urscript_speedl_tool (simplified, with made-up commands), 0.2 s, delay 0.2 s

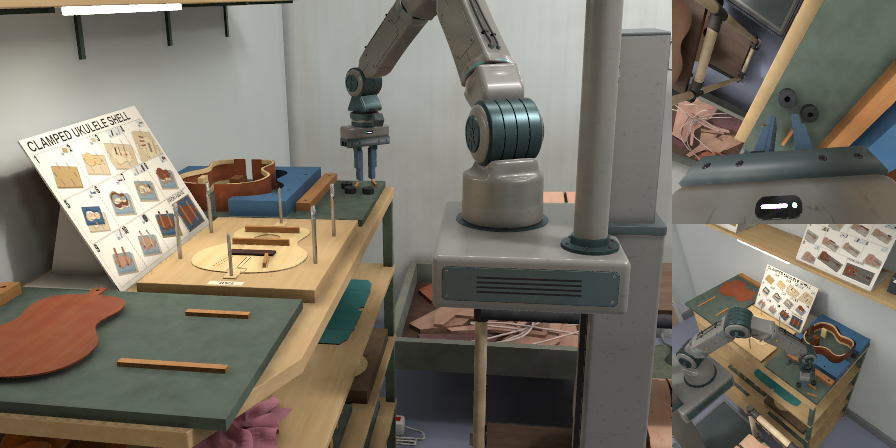R 58 409 1804, 0 100 -1, -91 -1 -41, 22. Base. Camera 1346, -1 28 96, 100 4 0

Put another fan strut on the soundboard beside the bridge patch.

speedl(in_tool([-0.074, -0.045, 0.002, -0.04, -0.02, 0.42]), a=5)
rq_move(204)
set_base([0.000, 0.000, 0.00])
